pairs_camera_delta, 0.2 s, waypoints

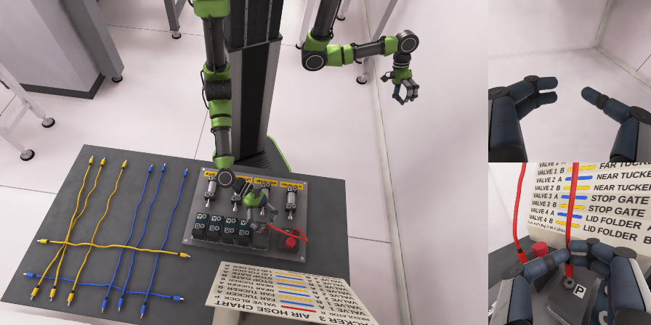R 80 233 968, 36 85 -38, -92 26 -29, 0, tips 0 -9 130, 12 7 132, -12 7 131. L 660 -242 1125, 17 99 -3, 1 3 100, 31, tips 0 24 129, 12 -24 130, -12 -24 130. Base. Camera 1073, 2 -51 -86

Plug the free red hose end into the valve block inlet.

R: position x=+1 y=+6 z=+7 rotation rx=+0.7 ry=-0.1 rz=+0.1 thumb thumb_x=+0 thumb_y=+5 thumb_z=-3 index index_x=+0 index_y=-5 index_z=-2 middle middle_x=+0 middle_y=-3 middle_z=-2 | L: position x=+0 y=+1 z=+0 grip=+1 thumb thumb_x=+0 thumb_y=+0 thumb_z=+0 index index_x=+0 index_y=+0 index_z=+0 middle middle_x=+0 middle_y=+0 middle_z=+0 | base forward=+0 left=+0 turn_left=+0.0
